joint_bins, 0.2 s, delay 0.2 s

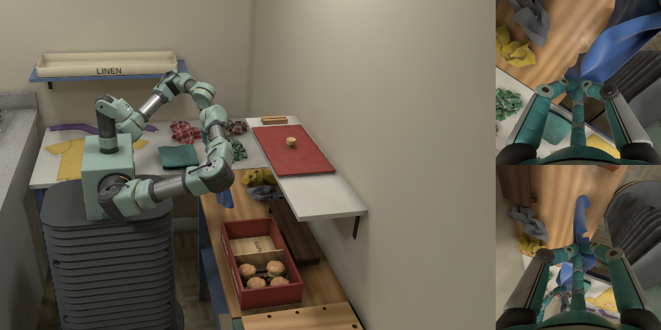R joints 115 25 -79 108 -108 115 61, 426 -45 241, 15 13 -98, -97 22 -12, 3, tips 0 -6 145, 10 7 146, -9 4 146. L joints 126 37 -94 112 -96 103 -66, 426 116 240, 15 -14 -98, -35 -93 8, 0, tips 0 6 147, 6 -7 146, -5 -3 145. Torso joints 208. Base. Camera 127 -1621 1156, 22 85 -49, 97 -22 4

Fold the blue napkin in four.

128 123 134 135 133 130 140 9 128 128 128 128 128 128 128 128 128 130 133 131 138 134 132 132 21 128 128 128 128 128 128 128 128 128 128 128 128 128
